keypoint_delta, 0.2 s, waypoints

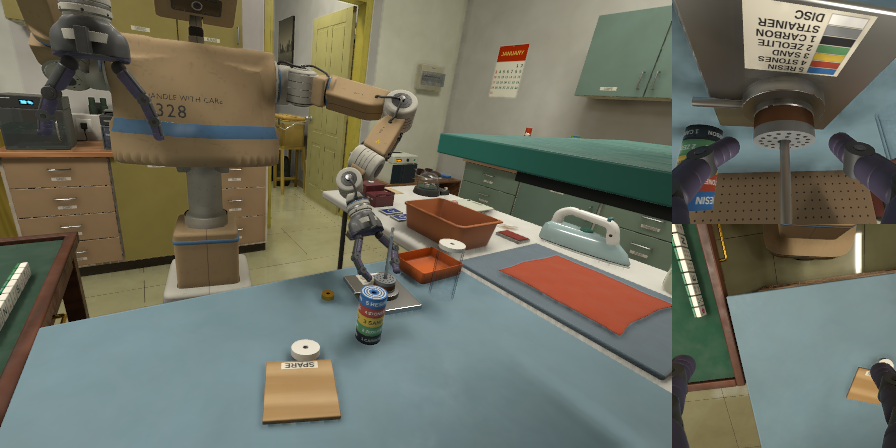R -351 72 527, 0 100 0, 95 0 33, 126, tips 0 -74 146, 0 74 147. L 138 365 680, 37 71 -60, 85 0 52, 66, tips 0 42 146, 0 -41 147. Base. Camera 425, 3 35 94, 100 -8 0

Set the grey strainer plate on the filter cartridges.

R500500500500500500500499500 L504508494504500502496500498t500500500i500499500 B500500500
